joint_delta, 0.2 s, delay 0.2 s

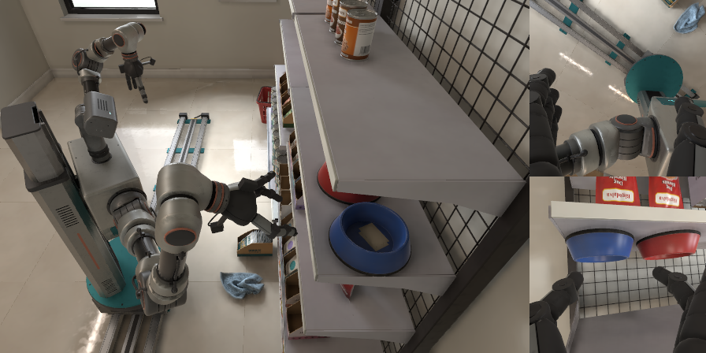R joints 11 102 66 68 -104 107 82, 337 -713 1104, 81 -25 -53, 29 96 0, 78, tips 0 -49 145, 23 99 132, 0 47 147, -23 101 131. L joints 164 56 -116 106 -41 115 -38, 290 300 949, 0 0 -100, 0 -100 0, 126, tips 0 76 145, 23 -74 147, 0 -74 147, -23 -74 147. Torso joints 285. Base. Camera 52 -1088 1633, 40 63 -67, 85 -53 1

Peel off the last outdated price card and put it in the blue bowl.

done
